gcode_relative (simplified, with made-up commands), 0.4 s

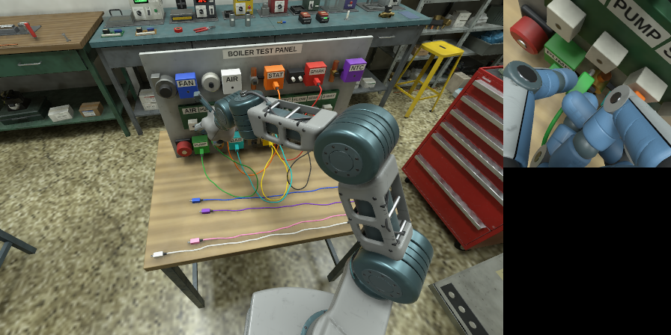R 588 393 185, 52 42 -75, 36 -90 -25, 0, tips 0 -26 159, -23 0 98, 0 -16 133, 1 0 149. Base. Head 9 50. Camera 17 175 697, 64 10 -76, 15 -99 0

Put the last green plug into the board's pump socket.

G91 G1 X8.4 Y2.8 Z0.0 A0.0 B0.0 C0.5 S0.0
